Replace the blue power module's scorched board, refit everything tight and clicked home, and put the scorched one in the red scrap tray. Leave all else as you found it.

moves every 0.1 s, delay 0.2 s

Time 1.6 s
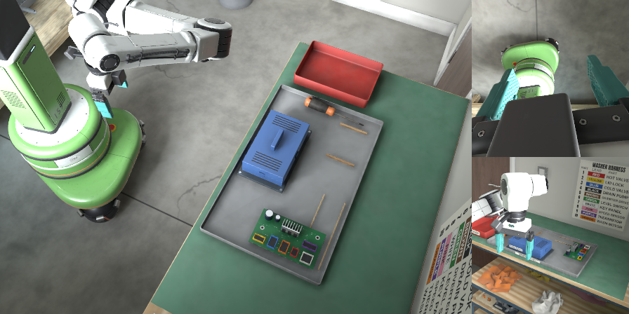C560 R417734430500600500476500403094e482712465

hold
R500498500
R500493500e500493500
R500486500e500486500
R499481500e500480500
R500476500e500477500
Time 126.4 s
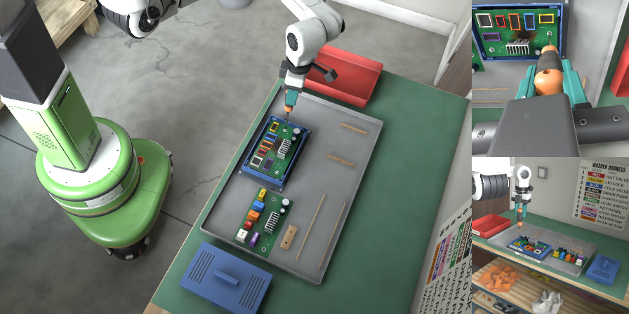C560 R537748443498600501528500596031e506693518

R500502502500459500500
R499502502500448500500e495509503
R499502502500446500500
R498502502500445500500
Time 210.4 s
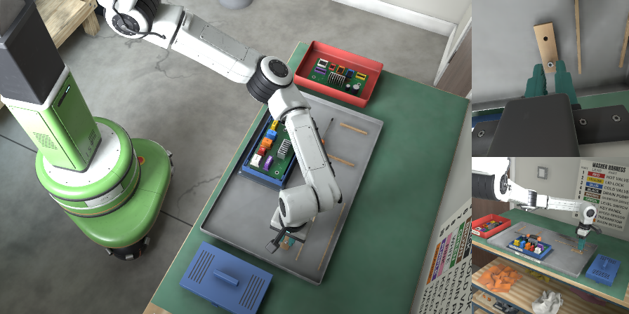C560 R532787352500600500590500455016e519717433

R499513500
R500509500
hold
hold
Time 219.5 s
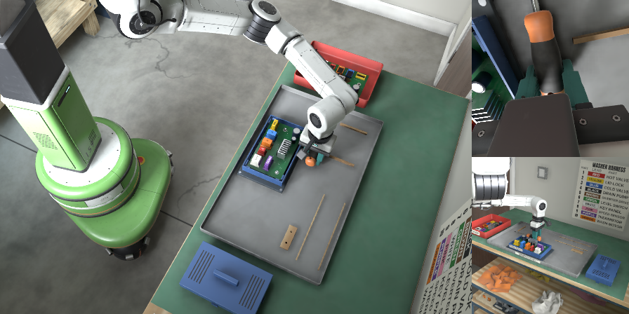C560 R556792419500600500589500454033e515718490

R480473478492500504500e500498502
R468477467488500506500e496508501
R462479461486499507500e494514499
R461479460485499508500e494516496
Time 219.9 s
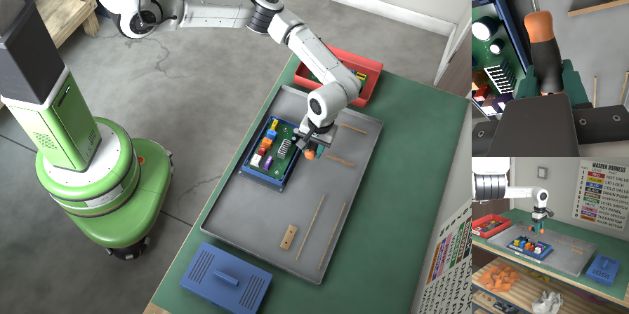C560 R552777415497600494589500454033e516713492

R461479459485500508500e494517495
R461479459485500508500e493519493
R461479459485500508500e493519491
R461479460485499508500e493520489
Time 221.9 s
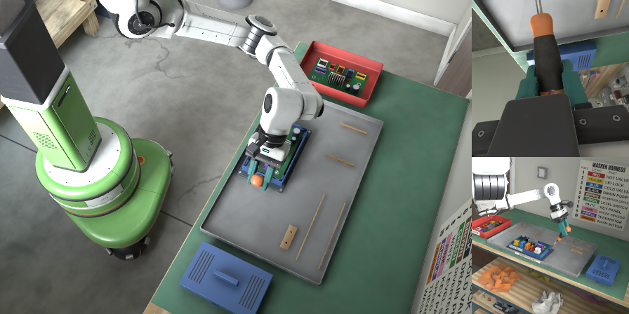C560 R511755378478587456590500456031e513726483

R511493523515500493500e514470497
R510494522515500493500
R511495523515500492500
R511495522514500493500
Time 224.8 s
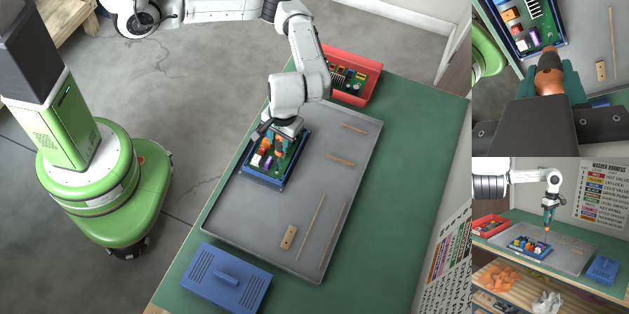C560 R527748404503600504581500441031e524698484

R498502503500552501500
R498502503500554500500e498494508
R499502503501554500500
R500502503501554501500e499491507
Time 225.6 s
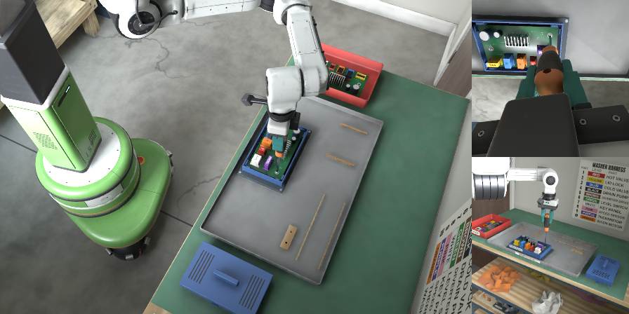C560 R526748406505600498466499406031e523692490

R501501502500532500500
R500501501501512500500
hold
hold
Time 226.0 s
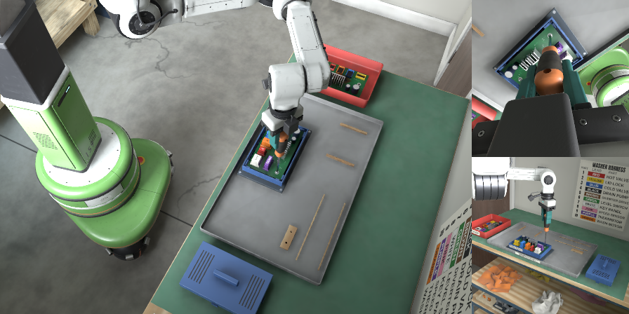C560 R527749407503600495415500447031e523690492

hold
R501501501501522500500
R502502501501544500500e500496501
R502502501501553500500
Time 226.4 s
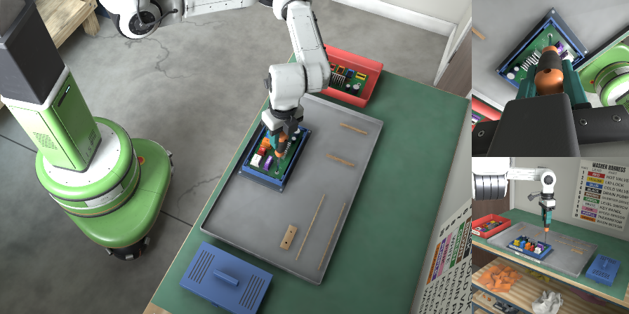C560 R527749407503600495414500448031e523690492

R502502500501553500500
R502502499501554500500e502496497
R502502499501554500500
R502502499500554500500e503494494
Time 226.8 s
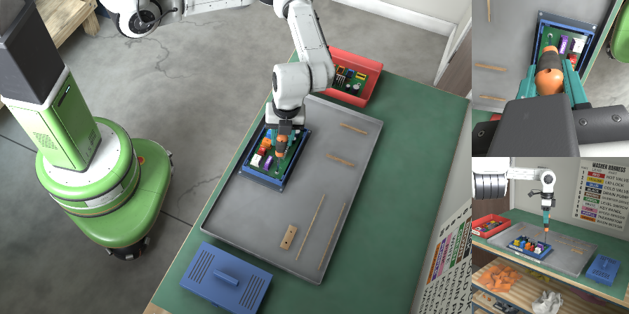C560 R528749407499600495401500515031e523689492

R501502499500554500500
R501502498500555500500
R500502497501555500500e504497490
R500502497501554500500
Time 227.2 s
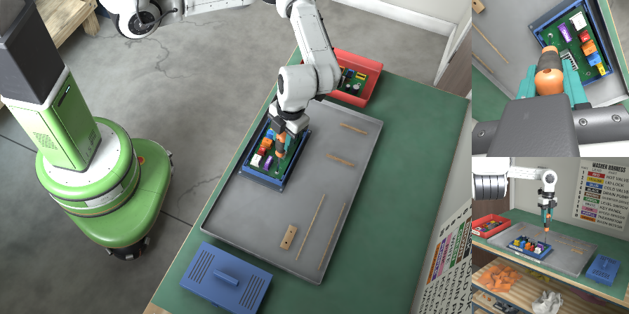C560 R529749406496600497440500580031e524687490

R500502498500554500500e503496491
R499502498500554500500
R498501498500551500500e502496494
R499497499500533500500
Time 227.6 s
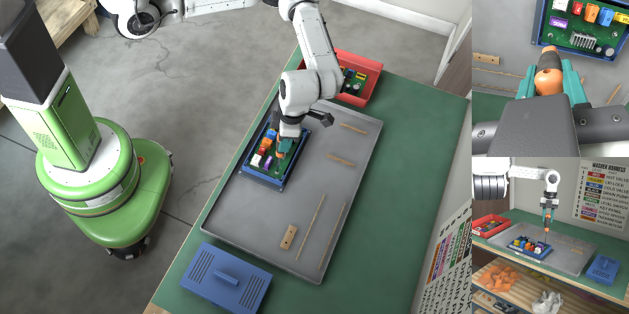C560 R529749405495600501515500599031e525685487

R499493500500510500500
R500493501500488500500
R501497501500473500500e499500504
R501500502500458500500
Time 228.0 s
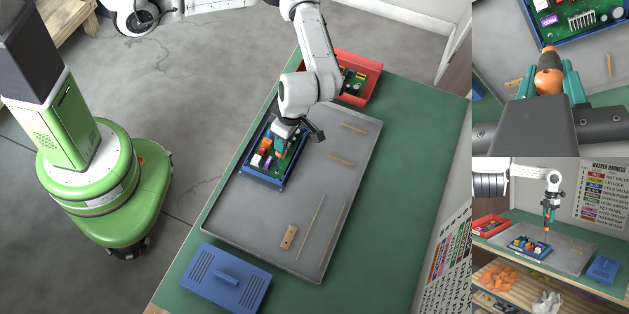C560 R529748404496600503558500581031e526683485

R500500502500447500500e498501506
R500499503500443500500
R499499503500442500500
R499499503500442500500e497501507
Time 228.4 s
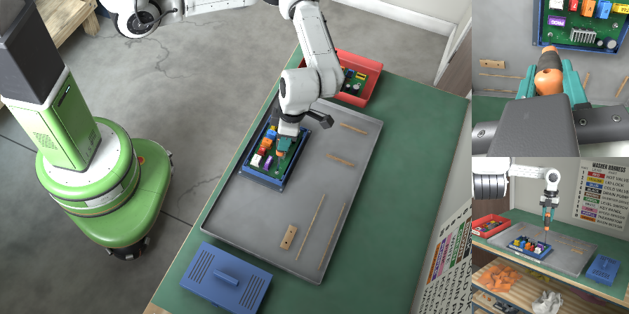C560 R529747405495600500506500600031e525684487

R498500502500442500500
R498500502500442500500
R497499502500441500500e498501505
R497499501500441501500
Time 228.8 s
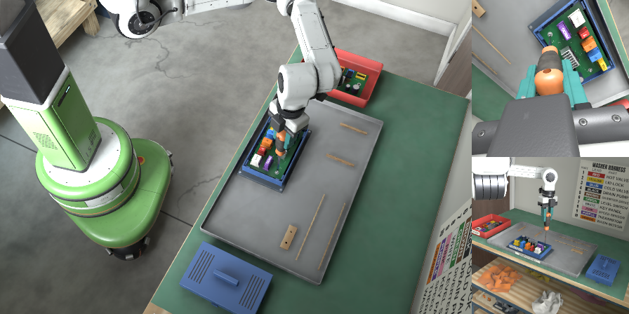C560 R529747406497600496430500571031e524685490

R497500500500442500500
R497500500500442500500e500502499
R496499499500441500500
R497499499500441500500e501503496
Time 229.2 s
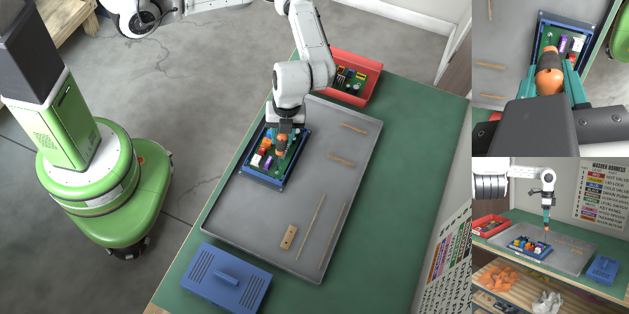C560 R528747407500600495400500494031e523687492

R498500498500442501500e502503494
R498499497500442500500
R498500497500441500500
R499499497500441500500e502506493
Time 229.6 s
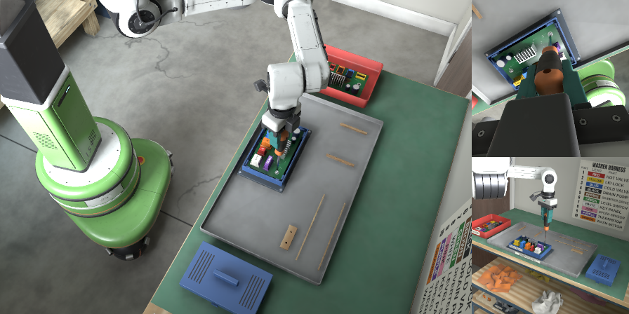C560 R526747406504600497439500421031e523687491

R500500498500441500500
R501499497500442500500e502505493
R501500497500443500500
R501499498500451500500e502503492
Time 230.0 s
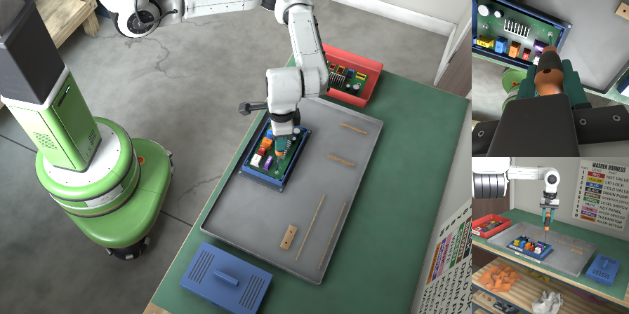C560 R526747405505600501520500402031e524690487

R501500499500462500500
R500500499500478499500
R500502499
R500504500
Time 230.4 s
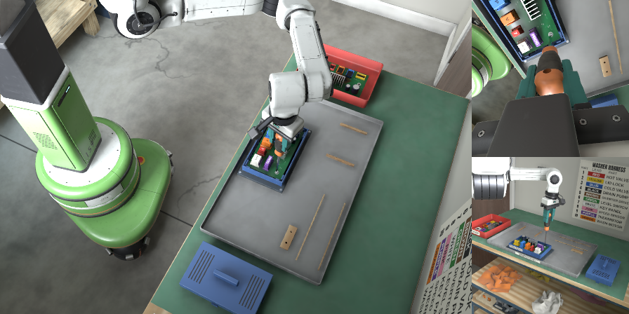C560 R527747404503600504579500438031e525692484

R500506501
R499504500
R499502500
hold
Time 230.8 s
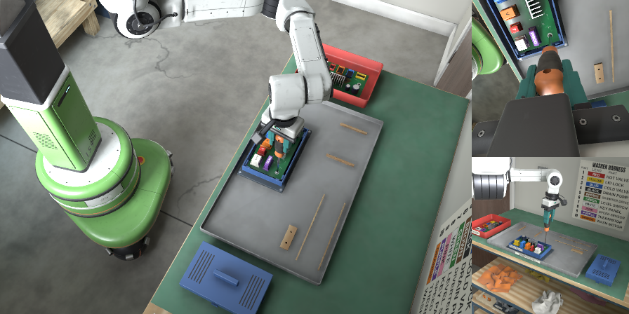C560 R527749404503600504583500444031e525694484

hold
R500502501500524501500
R499502502500548501500e499494506
R499502502500557501500
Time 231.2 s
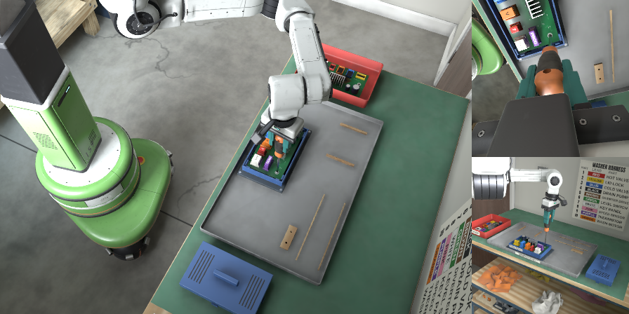C560 R527749404503600504583499444031e525694484

R499502502500556500500e499491506
R499502502500555500500
R499502502500555500500
R500502502500555500500e498494506
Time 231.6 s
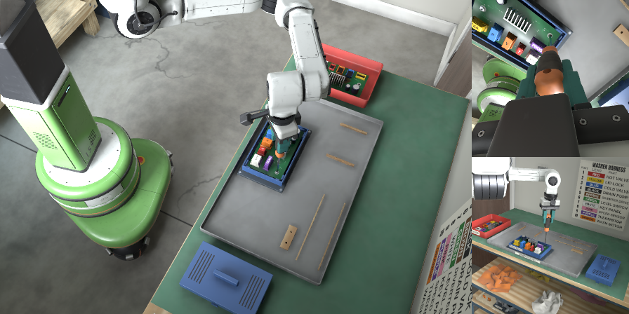C560 R527749405505600501524500403031e525691487

R501502502500555500500
R501502502500554500500
R501502502500554500500e498497506
R501502502500555500500
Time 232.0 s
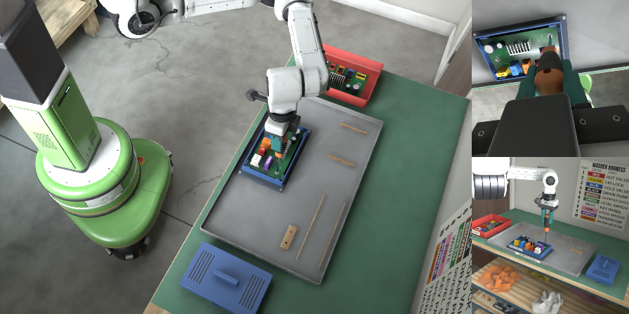C560 R527749406504600497448500414031e524688490

R502503501500555500500e499497503
R502503500501555500500
R502503500501555500500e501497499
R502503500500555500500
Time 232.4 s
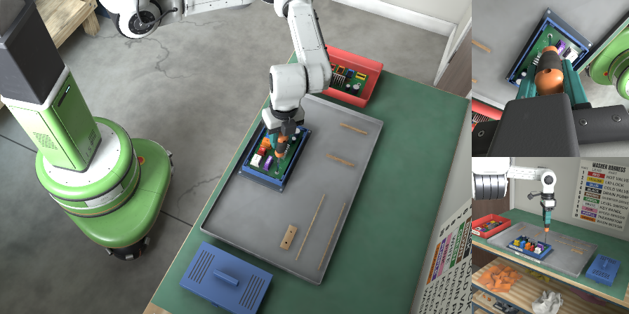C560 R527749406501600495403500476031e523687492

R502503500500554500500e501498498
R501503499500554500500
R501503499500555500500
R501503498500555500500e503496492
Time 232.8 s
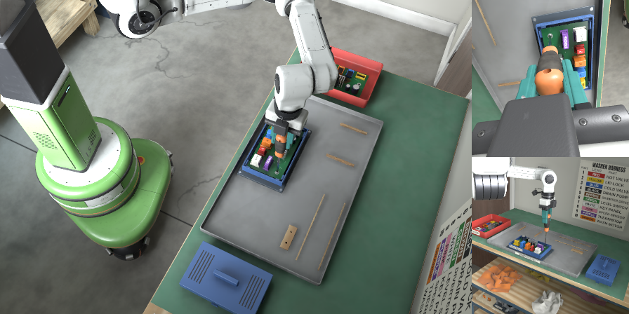C560 R528749406498600496414500551031e524685491

R501503498500555500500
R500503498500555500500
R500503498500555500500e503497492
R499503498500555500500
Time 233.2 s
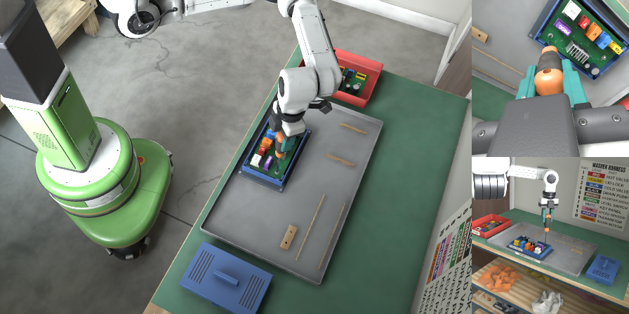C560 R529749405495600499476500597031e525684488

R499502498500551500500
R499497499500533500500
R499493500500511500500
R500493501500489500500e499494502
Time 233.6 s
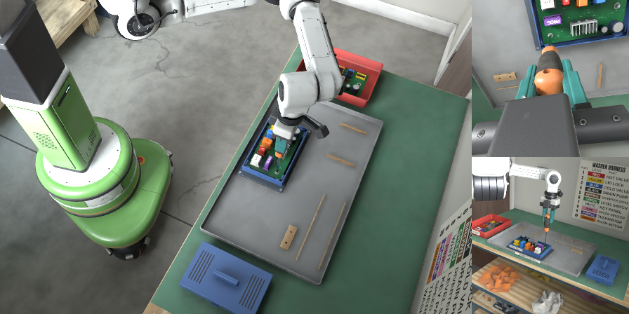C560 R529749405496600502550500587031e526683485

R501497501500473500500e499498503
R501500502500458500500
R499501502500448500500e498502506
R499498502500443500500
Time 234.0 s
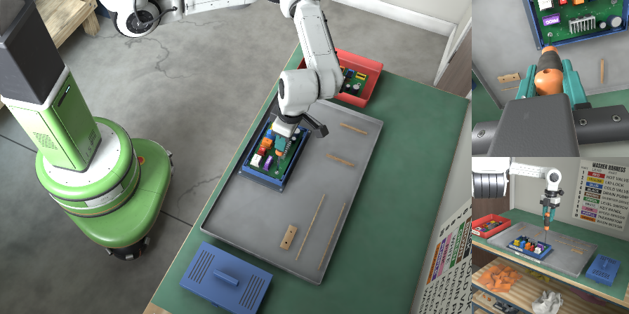C560 R529747405496600502542500591031e526681486

R499499502500442500500
R499500502500441500500e497502509
R498500502500441500500
R498500502500442500500e498499504
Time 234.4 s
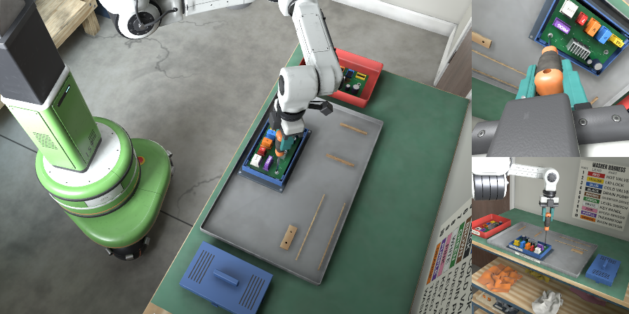C560 R529747406496600498465500594031e524683489

R498499501500442500500
R498499501500442500500
R497500500500441501500e500500500
R497500500500441501500
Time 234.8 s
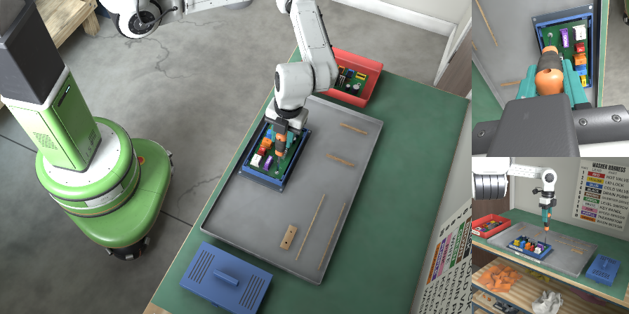C560 R528747406499600495406500535031e524683491

R497499499500442500500
R498498498500442500500
R499500498500441500500e502500493
R499500498500441500500
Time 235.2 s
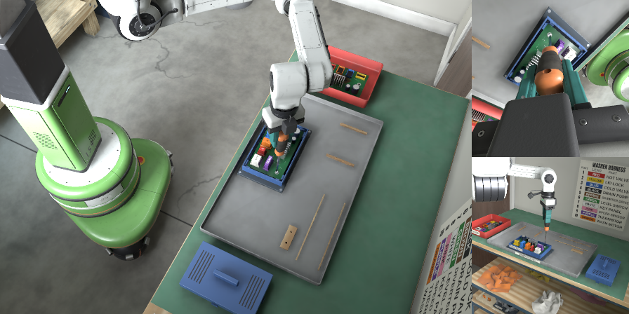C560 R527747406502600496412500453031e524684491

R499500498500442500500
R499500497500442500500e503504491
R500499498500441500500
R500499498500441500500
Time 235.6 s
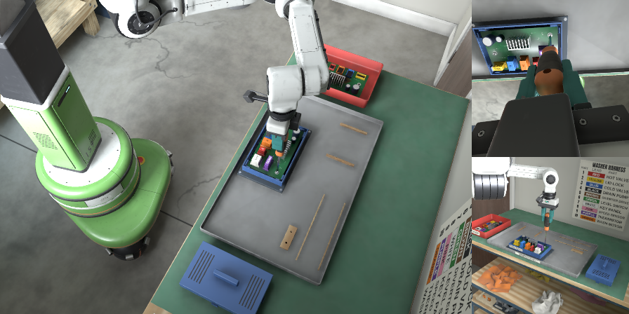C560 R526747405505600499477500403031e524685488

R501499498500443500500e502505493
R501499498500451500500
R501500499500462500500
R500501500500479500500
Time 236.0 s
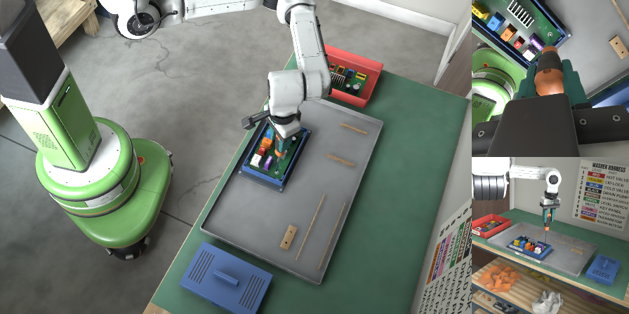C560 R527747404504600503558500418031e525687485

R500502500500492500500
R500504500
R500507500
R499505500
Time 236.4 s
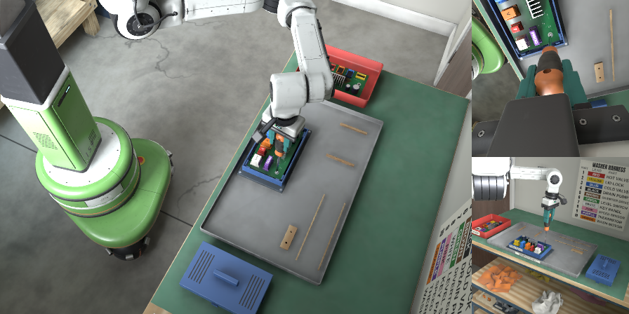C560 R527747404502600504583500444031e526689484

hold
hold
R499503501500525500500e499496502
R499503501500549500500
